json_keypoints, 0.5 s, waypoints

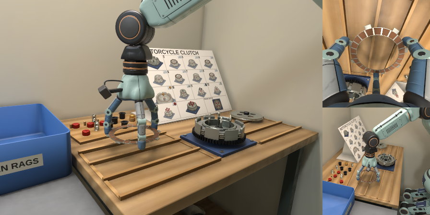R 407 370 52, 0 0 -100, 98 -17 0, 128, tips 0 -73 147, 62 35 147, -61 35 147. Base. Camera -110 584 258, 85 -47 -24, -48 -88 4
{"arm": {"points": [406.4, 370.5, 171.9, 333.8, 383.2, 51.7, 479.3, 357.5, 52.0], "thumb": [0.0, -73.5, 147.2], "index": [62.3, 35.3, 147.1], "middle": [-61.3, 35.1, 146.8]}, "base": [0.0, 0.0, 0.000]}

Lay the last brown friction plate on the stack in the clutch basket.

{"arm": {"points": [387.5, 245.6, 215.7, 320.6, 246.4, 96.0, 453.3, 243.3, 95.4], "thumb": [0.0, -68.8, 148.0], "index": [54.8, 31.4, 148.6], "middle": [-53.5, 30.8, 148.5]}}
